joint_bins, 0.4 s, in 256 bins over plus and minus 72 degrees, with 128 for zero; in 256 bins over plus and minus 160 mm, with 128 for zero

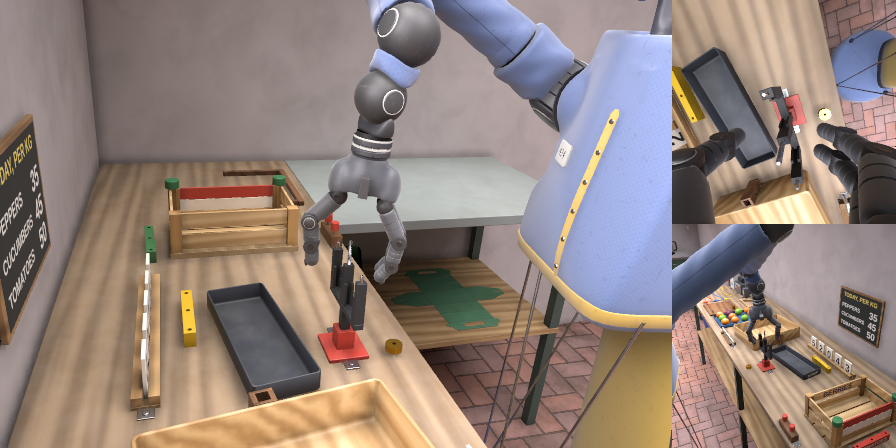R joints 126 6 -111 119 -59 17 32, 572 135 167, 10 2 -99, -98 17 -10, 91, tips 0 -62 177, 15 52 178, -15 51 178. Torso joints 647. Base. Camera 681 945 560, -9 -92 -38, -100 8 6

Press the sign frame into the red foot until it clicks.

121 124 120 123 133 130 91 102 128 137 128 128 116 128 128 117 128 127 128 128 128
